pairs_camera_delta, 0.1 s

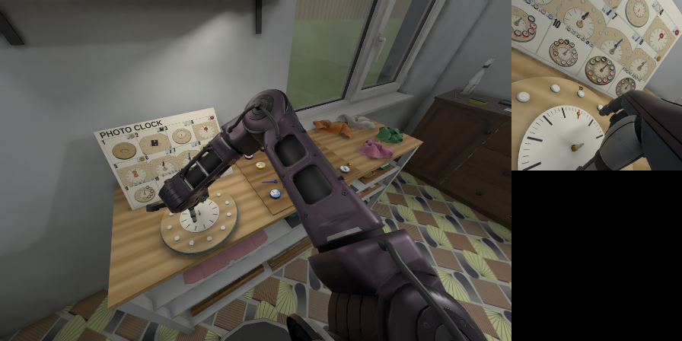R -199 121 577, 0 73 68, -11 -68 73, 61, tips 13 -11 103, 13 89 104, 5 37 62, -8 34 55, -17 33 50. Base. Camera 555, 0 -74 -67

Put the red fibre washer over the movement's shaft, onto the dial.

position x=+0 y=-13 z=-12 rotation rx=-0.1 ry=+0.1 rz=-0.1 grip=-1 thumb thumb_x=+1 thumb_y=+1 thumb_z=+1 index index_x=+0 index_y=+0 index_z=+0 middle middle_x=+0 middle_y=+0 middle_z=+0 little little_x=-1 little_y=+0 little_z=-1 | base forward=+0 left=+0 turn_left=+0.0
